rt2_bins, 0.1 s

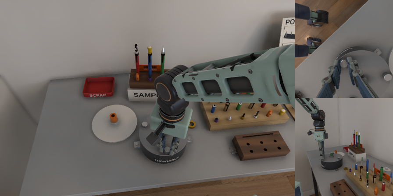R 361 -44 90, 0 0 -100, 92 39 0, 19. Base. Camera 183 225 695, 45 -47 -76, -73 -68 -2

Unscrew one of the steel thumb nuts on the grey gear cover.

0 128 128 128 127 129 135 193 128 128 128
